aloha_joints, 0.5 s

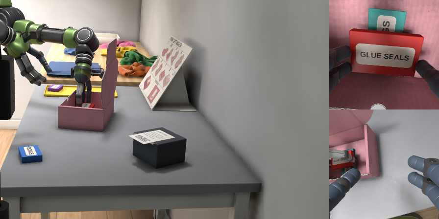R joints 13 -12 121 60 -82 74, 511 -173 987, 62 20 -76, 0 -97 -26, 60, tips 0 -39 146, 12 37 146, -12 38 147. L joints -14 22 68 38 -80 102, 589 27 842, 1 2 -100, 2 -100 -2, 80, tips 0 49 145, 12 -48 147, -12 -48 146. Torso joints 696. Base. Camera 953 -1481 1284, -4 96 -28, 100 6 7
[-0.246, 0.385, 1.186, 0.663, -1.392, 1.774, 0.63, 0.000, 0.049, 0.145, 0.012, -0.048, 0.147, -0.012, -0.048, 0.146, 0.221, -0.203, 2.106, 1.056, -1.430, 1.292, 0.47, 0.000, -0.039, 0.146, 0.012, 0.037, 0.146, -0.012, 0.038, 0.147, 0.696, 0.000, 0.000, 0.000]

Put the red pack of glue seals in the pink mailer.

[-0.243, 0.400, 1.079, 0.678, -1.317, 1.711, 0.51, 0.000, 0.039, 0.145, 0.012, -0.041, 0.147, -0.012, -0.039, 0.146, 0.221, -0.201, 2.103, 1.056, -1.429, 1.292, 0.48, 0.000, -0.039, 0.146, 0.012, 0.038, 0.147, -0.012, 0.038, 0.147, 0.696, 0.000, 0.000, 0.000]
